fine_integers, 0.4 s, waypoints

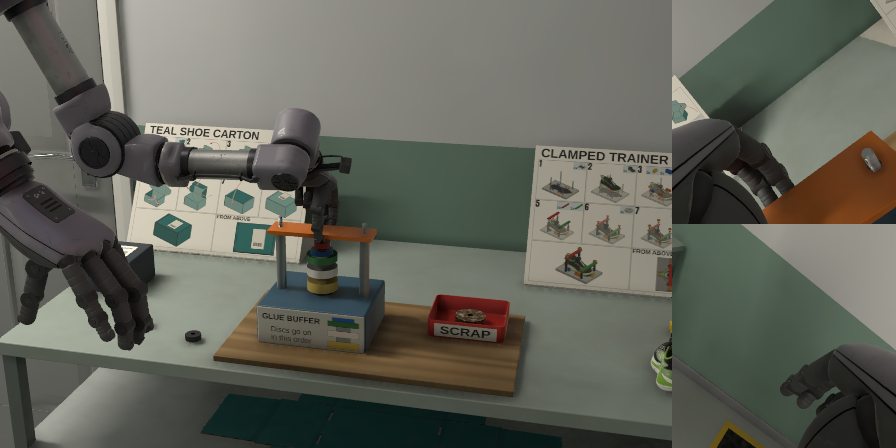R 487 -386 390, 0 0 -100, 100 0 0, 96, tips 15 -12 123, 26 105 124, 5 106 125, -16 106 122, -40 102 103. L 509 406 209, 0 0 -100, 0 -100 0, 47, tips 15 -16 124, 23 -78 125, 5 -78 125, -12 -43 56, -28 -40 50. Base. Camera 918 -1102 763, -23 91 -33, 97 25 0
48709,-38596,38967,22211,22210,7,9600,1503,-1206,12306,2592,10543,12444,500,10634,12532,-1610,10619,12174,-3972,10203,10318,50885,40635,20918,-31386,-38,-51,4671,1480,-1613,12426,2327,-7780,12541,500,-7788,12519,-1175,-4259,5589,-2773,-4002,5042,0,0,0

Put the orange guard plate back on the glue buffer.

48687,-38609,38964,22214,22210,3,9600,1499,-1201,12307,2592,10539,12445,500,10631,12533,-1610,10615,12175,-3972,10200,10320,50826,40602,20924,-31401,-40,-14,5514,1461,-993,12432,2394,-8304,12534,500,-8318,12533,-1169,-4211,5685,-2732,-3930,5088,5,-4,-1
